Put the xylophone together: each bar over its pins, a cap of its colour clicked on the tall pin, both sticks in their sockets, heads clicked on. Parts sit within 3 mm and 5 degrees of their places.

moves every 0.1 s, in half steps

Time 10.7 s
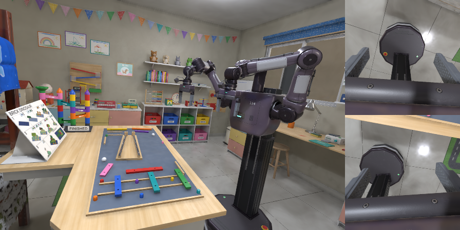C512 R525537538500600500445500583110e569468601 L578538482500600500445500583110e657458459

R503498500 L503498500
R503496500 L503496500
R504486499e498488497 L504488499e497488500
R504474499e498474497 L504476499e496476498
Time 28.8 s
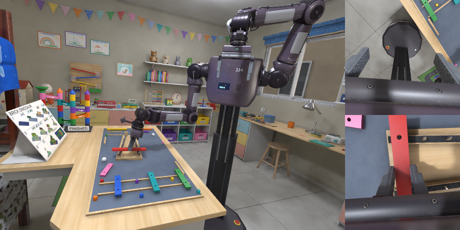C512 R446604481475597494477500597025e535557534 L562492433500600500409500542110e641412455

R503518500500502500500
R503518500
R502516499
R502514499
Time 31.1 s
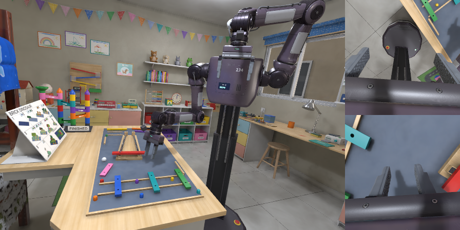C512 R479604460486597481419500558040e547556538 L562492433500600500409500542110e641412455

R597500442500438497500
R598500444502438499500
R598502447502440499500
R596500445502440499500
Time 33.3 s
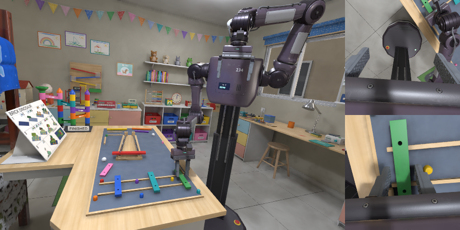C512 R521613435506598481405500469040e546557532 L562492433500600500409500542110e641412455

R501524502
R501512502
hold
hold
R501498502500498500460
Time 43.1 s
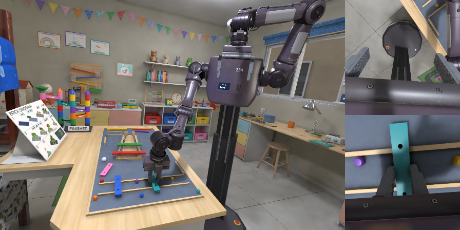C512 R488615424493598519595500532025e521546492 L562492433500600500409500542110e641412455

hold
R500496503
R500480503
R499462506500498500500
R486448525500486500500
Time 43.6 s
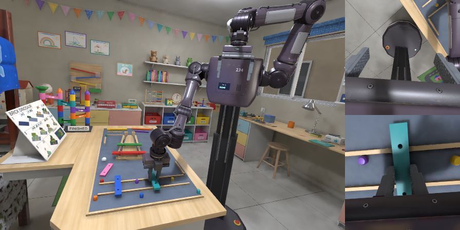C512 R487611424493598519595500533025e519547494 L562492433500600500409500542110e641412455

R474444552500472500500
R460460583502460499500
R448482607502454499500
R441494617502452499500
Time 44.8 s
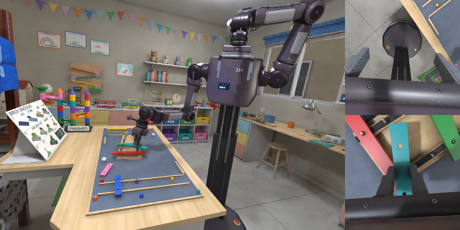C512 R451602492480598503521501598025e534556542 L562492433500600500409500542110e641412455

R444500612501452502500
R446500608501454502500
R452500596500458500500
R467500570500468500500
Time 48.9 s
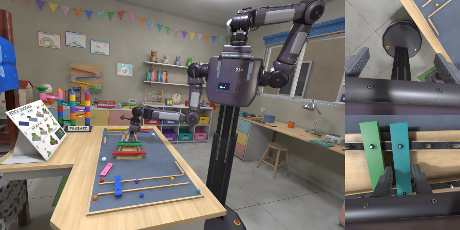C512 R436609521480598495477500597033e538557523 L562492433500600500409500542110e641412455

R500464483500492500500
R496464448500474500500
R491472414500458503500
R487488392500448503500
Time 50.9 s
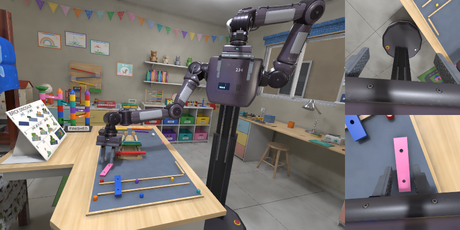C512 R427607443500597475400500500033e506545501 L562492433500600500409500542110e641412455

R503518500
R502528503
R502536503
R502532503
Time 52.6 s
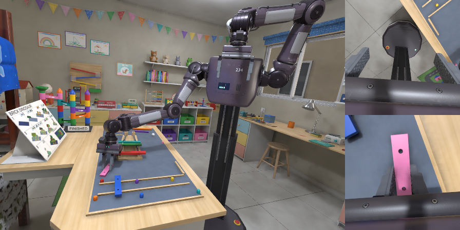C512 R427617443500596474400500500025e504544502 L562492433500600500409500542110e641412455

R503488500
R503472500
R503450510500506500500
R503428530500518500500
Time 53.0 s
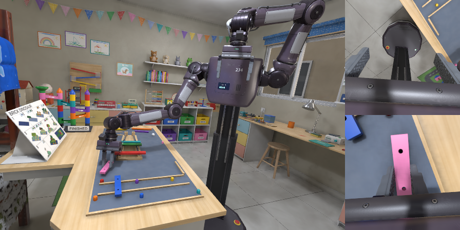C512 R427611444500596474400500502025e506545502 L562492433500600500409500542110e641412455

R502430563500530500500
R505454599502538499500
R505480624502542499500
R504494632500544500500
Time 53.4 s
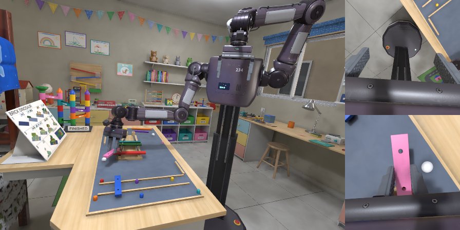C512 R428601463493597475404500529025e517551507 L562492433500600500409500542110e641412455

R504498632500546500500
R503498630502546499500
R503500630503544500500
R504500632501544502500
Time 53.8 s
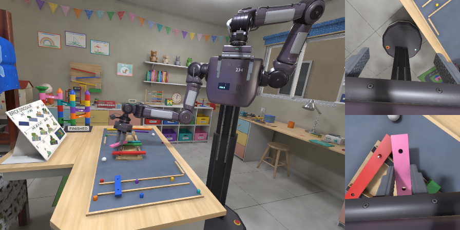C512 R428601492485597479420500560025e526555513 L562492433500600500409500542110e641412455

R505498634500542500500
R504496632500544500500
R506498631500544500500
R504500632502544499500
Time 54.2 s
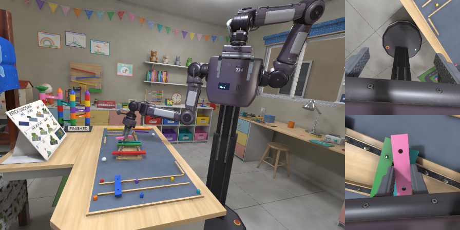C512 R429601521479596485444501583025e529556515 L562492433500600500409500542110e641412455

R505500629503542500500
R504502622501540502500
R505502599500534500500
R503506568500524500500
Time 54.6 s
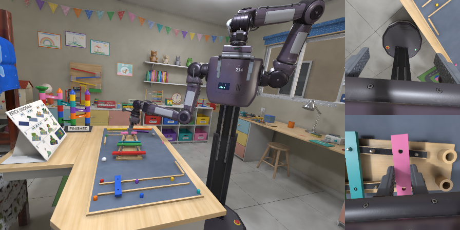C512 R429601547475597492471501596025e526556519 L562492433500600500409500542110e641412455

R505506536503512500500
hold
hold
R503498500
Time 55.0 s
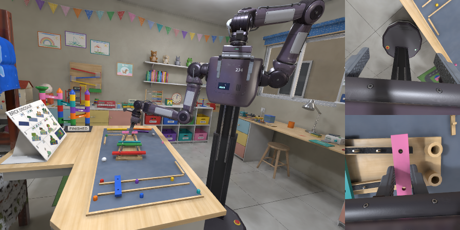C512 R429602552475597494476500597025e526556520 L562492433500600500409500542110e641412455

R501498502
R501504502
R500512500498500501500
R502518499
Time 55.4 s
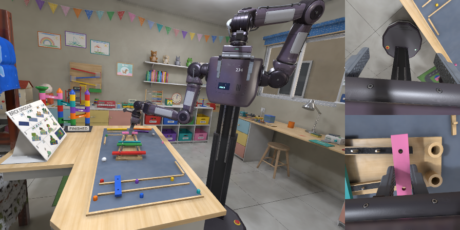C512 R429604552475597494476500597025e526556520 L562492433500600500409500542110e641412455

R503518500
R503518500
R501518502
R503512500
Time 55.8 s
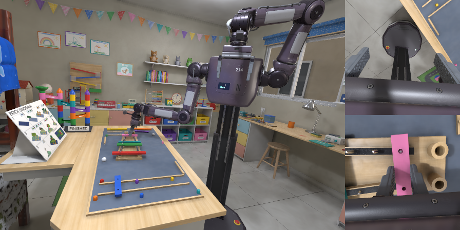C512 R429609552475597494476500597025e526556520 L562492433500600500409500542110e641412455

R503504500
hold
hold
R501498502500502500515
hold
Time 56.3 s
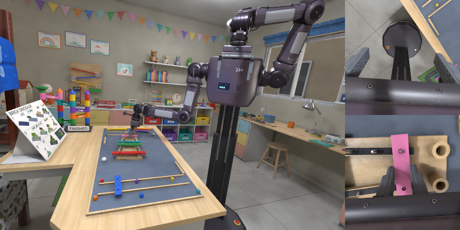C512 R429609552475597494477500597025e527556520 L562492433500600500409500542110e641412455

R503498500498500501500
R503498500
hold
hold
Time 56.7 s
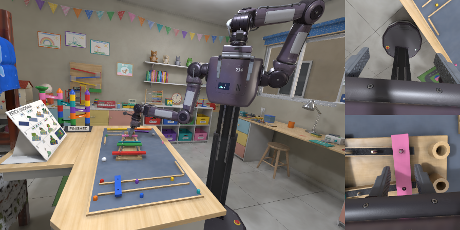C512 R429609552474596493477501597040e526556520 L562492433500600500409500542110e641412455

R501488502
R501472502
R507464522500502500500
R517468560500506500500
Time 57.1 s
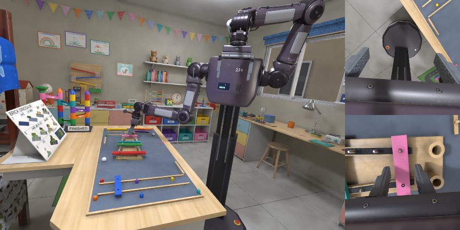C512 R429605554474596494477500597040e526556520 L562492433500600500409500542110e641412455

R527480595500508500500
R531498617500510500500
R531508624500512500500
R532512626502512499500
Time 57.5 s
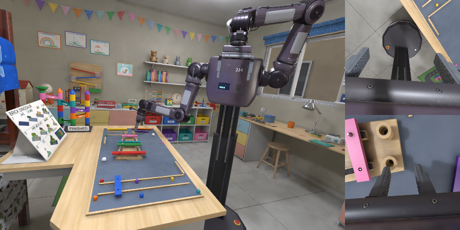C512 R435604577474596495485501599040e519555523 L562492433500600500409500542110e641412455

R531510624502512499500
R532510619500512500500
R526508598500508500500
R518504567502506499500
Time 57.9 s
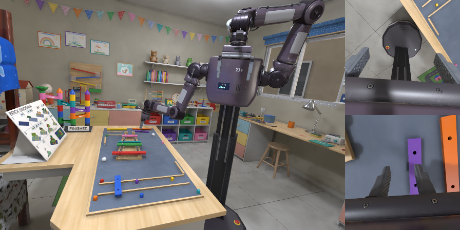C512 R441606603474597497492501600040e513553535 L562492433500600500409500542110e641412455

R512500536
R507500512
hold
hold
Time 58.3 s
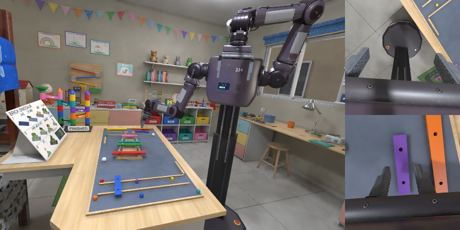C512 R442607607474597498494500600040e512552538 L562492433500600500409500542110e641412455

hold
R503508500
R503520500
R504532499
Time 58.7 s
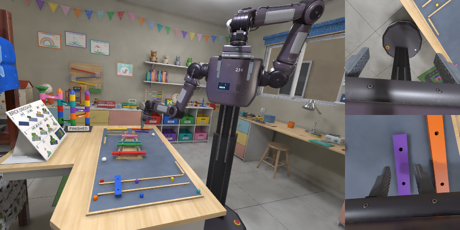C512 R442609607475597498494500600040e513553538 L562492433500600500409500542110e641412455

R503536500
R502532499
R503522500
R503512500
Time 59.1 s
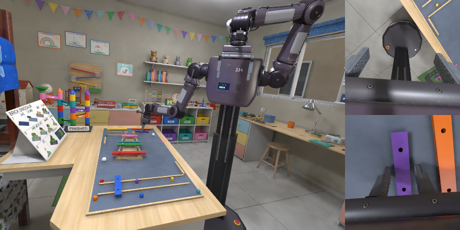C512 R442616607475597498494500600040e513553539 L562492433500600500409500542110e641412455

hold
hold
hold
R503498500501500502460
hold
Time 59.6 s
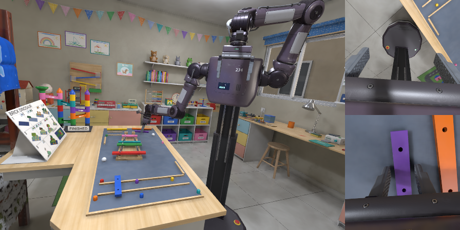C512 R442617607474597499494500600040e514553539 L562492433500600500409500542110e641412455

hold
hold
hold
hold
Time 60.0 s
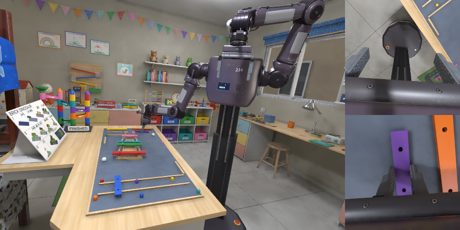C512 R442617607474597499494500600025e514553538 L562492433500600500409500542110e641412455

R501488502
R501472502
R500450490
R497428470500496500500
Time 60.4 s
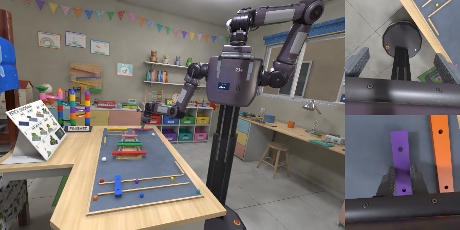C512 R442611606474597499494500600025e514553537 L562492433500600500409500542110e641412455

R492432436499492498500
R487456402497492500500
R481480379498492501500
R479492373500490500500
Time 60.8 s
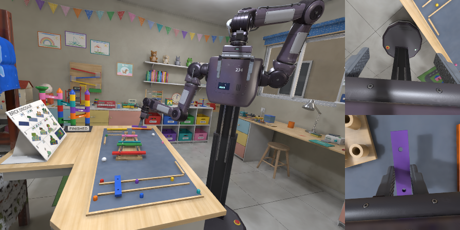C512 R439601586474597497488500599025e518555526 L562492433500600500409500542110e641412455

R479498373500490500500
R479500373498490501500
R481500374498490501500
R483502380497492500500
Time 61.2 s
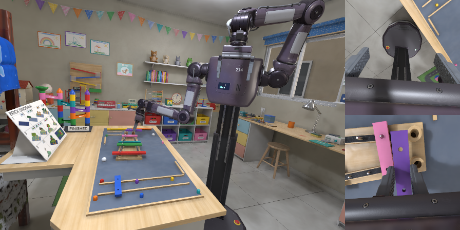C512 R434600558475597496481499598025e528556519 L562492433500600500409500542110e641412455

R487504402497492500500
R491508434500494500500
R495506466
R500502490
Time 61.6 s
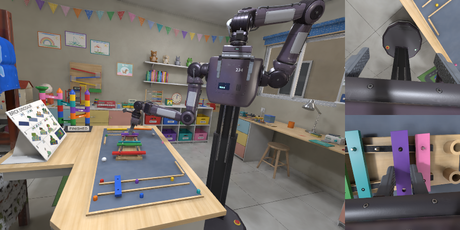C512 R431602542475597495477500597025e532557520 L562492433500600500409500542110e641412455

hold
R503498500
hold
R503502500
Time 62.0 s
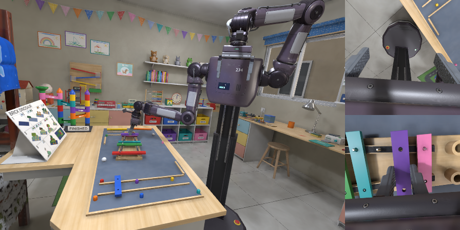C512 R431602542475597494477500597025e532557520 L562492433500600500409500542110e641412455

R502510503498500501500
R502518503
R503520500500498503500
R503520500
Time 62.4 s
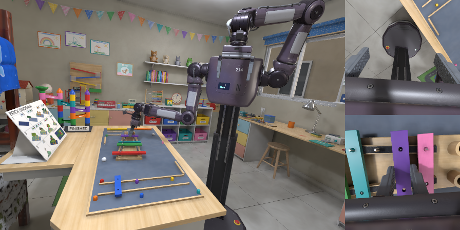C512 R431606542474596493476500597025e532557519 L562492433500600500409500542110e641412455

R504518502
R502512503
hold
hold
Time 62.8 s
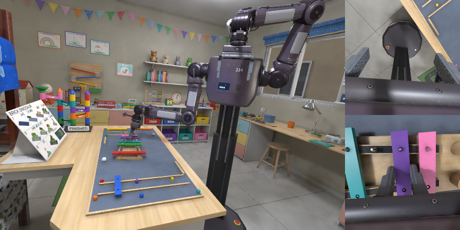C512 R431609542474596494476500597025e532557519 L562492433500600500409500542110e641412455

R503498500
hold
R503498500500500500510
R503498500500500500508
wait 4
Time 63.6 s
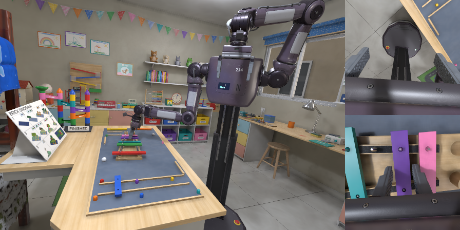C512 R431609542474596494476500597033e532557519 L562492433500600500409500542110e641412455

R501490502
R501472502
R504462522
R507464560500502500500
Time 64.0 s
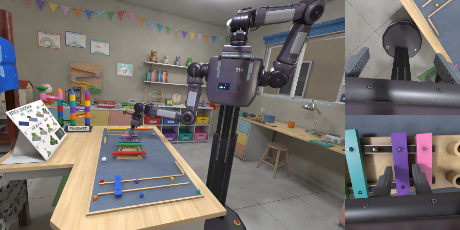C512 R432604544474596494476500597033e532556519 L562492433500600500409500542110e641412455

R511478594
R512492616500502500500
R514504625500504500500
R513508628
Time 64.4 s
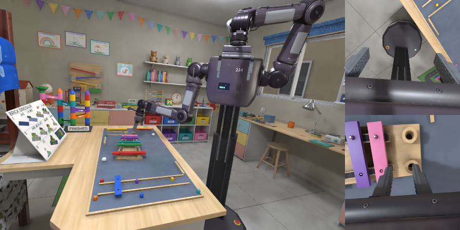C512 R434602567474596494478500598033e523555521 L562492433500600500409500542110e641412455

R513508628502502499500
R515506629502502499500
R515506629500504500500
R516506628
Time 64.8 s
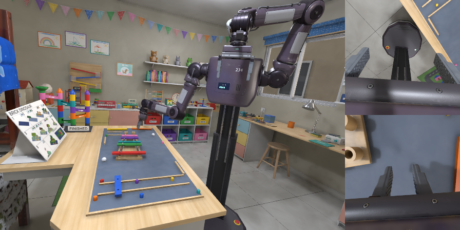C512 R436605596475597494480501598033e512553533 L562492433500600500409500542110e641412455

R515506624503504500500
R513506618
R512504599
R509500566500502500500
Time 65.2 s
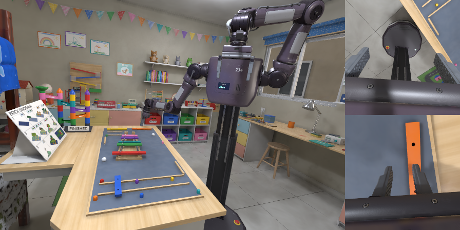C512 R438606621474597495482500598033e506546552 L562492433500600500409500542110e641412455

R506500535
hold
hold
hold
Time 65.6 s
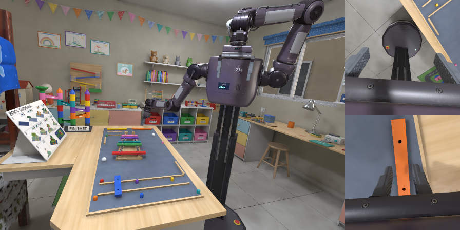C512 R439607625474597495482500598033e505545555 L562492433500600500409500542110e641412455

hold
hold
hold
R504500502
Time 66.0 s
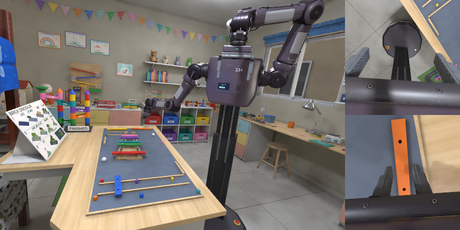C512 R439607625474597495482500598033e505545555 L562492433500600500409500542110e641412455

hold
hold
hold
R503508500500500500507
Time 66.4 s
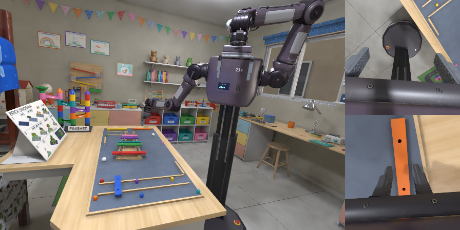C512 R439607625474597495482500598033e505545556 L562492433500600500409500542110e641412455

R504520499
R503530498
R502536499
R503532500
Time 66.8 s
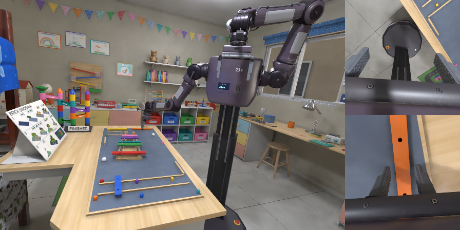C512 R439614625475597495482501598040e506544557 L562492433500600500409500542110e641412455

R503522500
R503510500
R503502500
hold
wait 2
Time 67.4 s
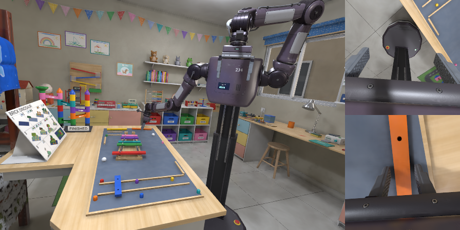C512 R439617625475597495482500598040e506544558 L562492433500600500409500542110e641412455

hold
hold
R500498500
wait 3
R503498500500500500460
hold
hold
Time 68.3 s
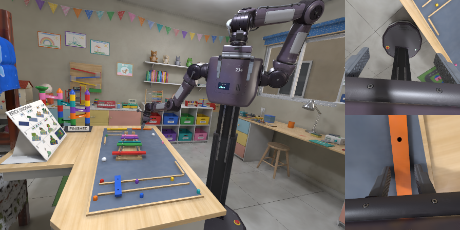C512 R439617625475597495482500598039e506544558 L562492433500600500409500542110e641412455

hold
hold
hold
R503488500
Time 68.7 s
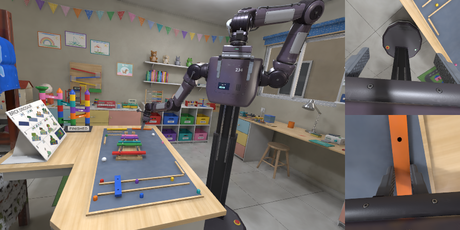C512 R439617625475597495482500598025e506544558 L562492433500600500409500542110e641412455

R503470500
R500450490
R497430470
R492432439500498500500
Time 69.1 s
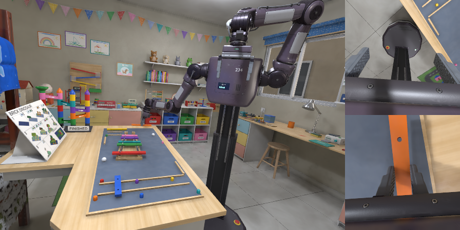C512 R438604620474597496482500598025e506546552 L562492433500600500409500542110e641412455

R483454405
R478480381
R477494372498498501500
R479498373
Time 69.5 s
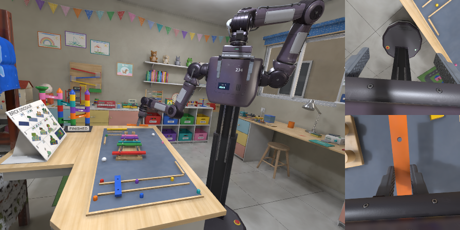C512 R433600594475597496481499598025e510552536 L562492433500600500409500542110e641412455

R479498373498498501500
R483500375
R489500373500498500500
R495498371
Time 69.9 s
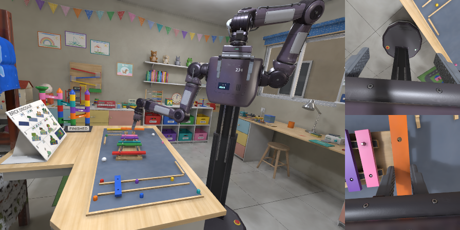C512 R430600566475597496480499598025e520555524 L562492433500600500409500542110e641412455

R502498373497498500500
R509500373
R515500374498498501500
R522498373
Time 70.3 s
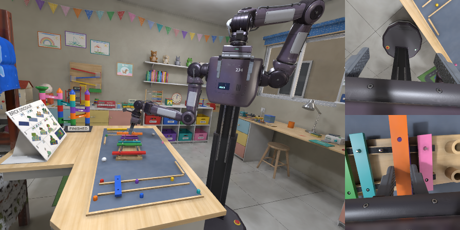C512 R432600537475597495479500598025e532557520 L562492433500600500409500542110e641412455

R529498376500496500500
R532498376
R532498376
R531500379497498500500
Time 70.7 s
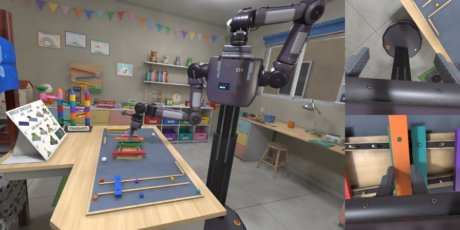C512 R439600509475597495478499597025e541557527 L562492433500600500409500542110e641412455

R531502384
R526504405498498501500
R520508437
R510506467
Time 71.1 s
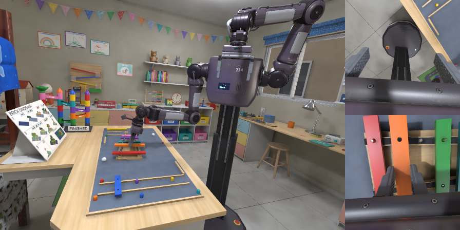C512 R444602491475597494477500597025e539557533 L562492433500600500409500542110e641412455

R504500489
hold
hold
hold
R501508502
